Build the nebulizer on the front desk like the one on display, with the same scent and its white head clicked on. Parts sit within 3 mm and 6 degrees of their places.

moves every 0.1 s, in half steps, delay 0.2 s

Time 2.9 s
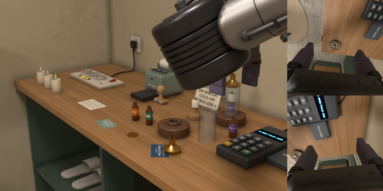C518 R615575508500600500581500559094e676556461 L546563447500600500581500559094e516523371

hold
B504500503
B513500511
B526500523
B539499534
B550498542
B557496548
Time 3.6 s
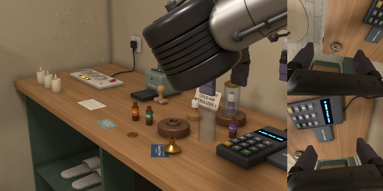C518 R604575512500600500578500562094e669556467 L538563448500600500578500562094e512523371

B560494551
B561492552
B559489551
B553488547
B544488540
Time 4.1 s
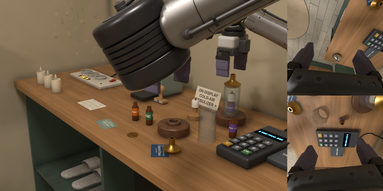C518 R560575529500600500565500576094e634556495 L507563454500600500565500576094e497523373

B534490531
B522493520
B510496509
hold
hold
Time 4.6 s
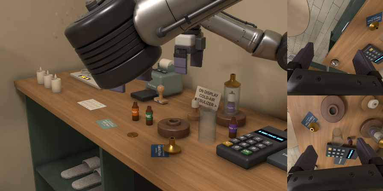C518 R532575537500600500555500583094e606556515 L490563456500600500555500583094e488523375

hold
hold
hold
R518510498500512500460
R537520496500522500460
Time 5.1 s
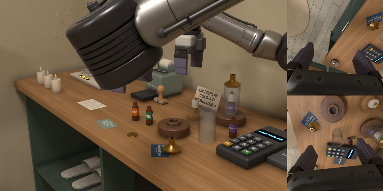C518 R533575537500600500556500583094e607556514 L490563456500600500555500583094e488523374

R552532494500528500460
R555538494500532500500
R555542494500534500460
R553542495500534500466
R555544494500532500500
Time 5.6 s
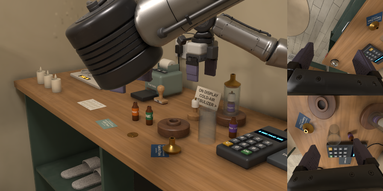C518 R546583536500600500576500565071e619563508 L490563456500600500555500583094e488523375

R555546494500532500500
R555550494500534500500
R555550494500534500500
R553552495499532498500
R549554496499528498500
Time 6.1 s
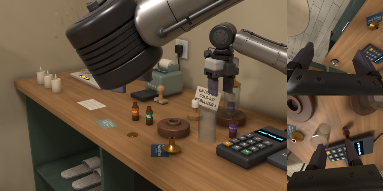C518 R560595534500600500591500541046e629567499 L490563456500600500555500583094e488523375

R533546496502520499500
R520532497502512499500
R507518500
R503508501
R500504500
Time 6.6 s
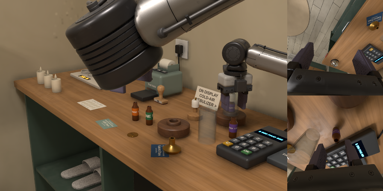C518 R569607533500600500597500522046e638569491 L490563456500600500555500583094e488523375

hold
hold
hold
R502520499
R503544498
R503560498
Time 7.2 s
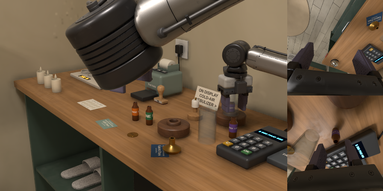C518 R569608533500600500597500523046e638569491 L490563456500600500555500583094e488523375

R500562500499500503490
R500550500
R502534499
R500518500
R498510501
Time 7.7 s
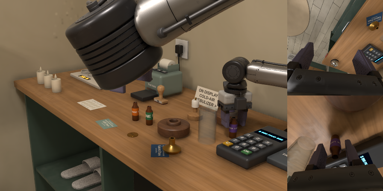C518 R570622533500600500597500523046e638570489 L490563456500600500555500583094e488523375

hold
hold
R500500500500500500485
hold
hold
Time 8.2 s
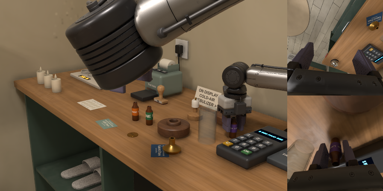C518 R570625533499600500597501523036e638570489 L490563456500600500555500583094e488523375

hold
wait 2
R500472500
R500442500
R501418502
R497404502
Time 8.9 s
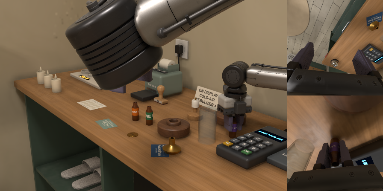C518 R570622533500600500597501523023e638570489 L490563456500600500555500583094e488523375

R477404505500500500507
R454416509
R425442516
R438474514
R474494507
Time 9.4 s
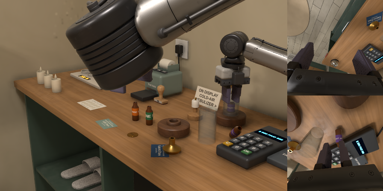C518 R563597535499600500597501523021e629568495 L490563456500600500555500583094e488523375

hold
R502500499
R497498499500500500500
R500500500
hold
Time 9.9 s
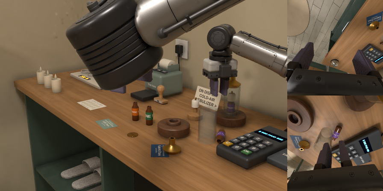C518 R557595536499600500597501523021e626568496 L490563456500600500555500583094e488523375

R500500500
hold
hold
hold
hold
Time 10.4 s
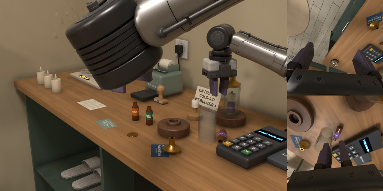C518 R557595536500600500597500523021e626568496 L490563456500600500555500583094e488523375

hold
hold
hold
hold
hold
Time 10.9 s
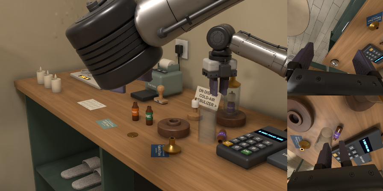C518 R557595536500600500597500523021e626568496 L490563456500600500555500583094e488523375

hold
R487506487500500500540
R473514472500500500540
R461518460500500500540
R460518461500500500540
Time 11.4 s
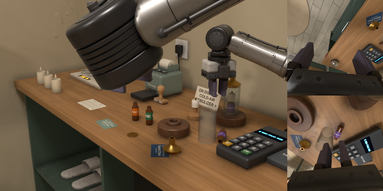C518 R555596534500600500597500523021e625568495 L490563456500600500555500583094e488523375

R470516471500500500540
R485514483500500500539
R496510493
R499506498
hold
